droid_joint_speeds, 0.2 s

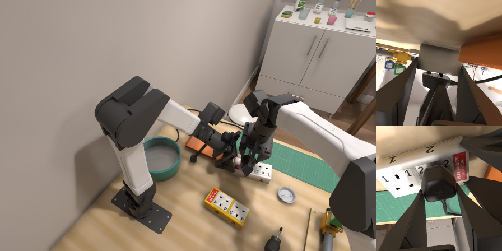R joints 49 42 59 66 96 37, 364 58 866, 23 10 -97, -19 98 5, 47. L joints 16 2 139 2 40 -45, 344 106 829, 16 -84 -52, 98 20 -2, 60. Camera -90 40 1447, 60 35 -72, 50 -87 0

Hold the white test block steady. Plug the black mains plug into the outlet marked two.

[0.01, -0.01, 0.04, -0.05, 0.04, 0.02, 0.51, 0.00, 0.00, -0.02, 0.04, 0.01, -0.02, 0.34]
